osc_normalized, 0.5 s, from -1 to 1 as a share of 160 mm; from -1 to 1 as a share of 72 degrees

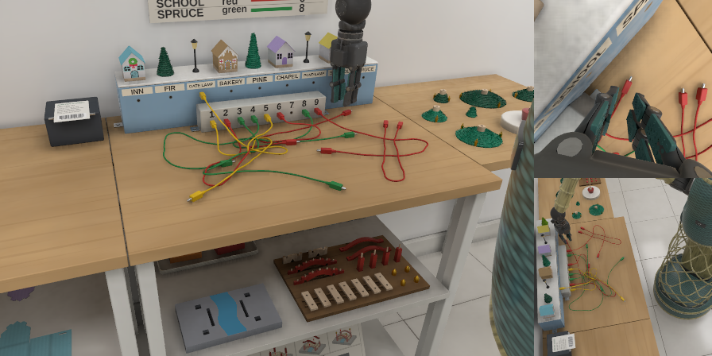R 600 -698 860, -1 1 -100, -97 24 1, 26. Camera 226 452 1299, 40 -76 -51, -88 -48 2

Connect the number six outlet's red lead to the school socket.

[0.001, -0.008, -0.226, 0.001, 0.002, 0.004, 0.54]
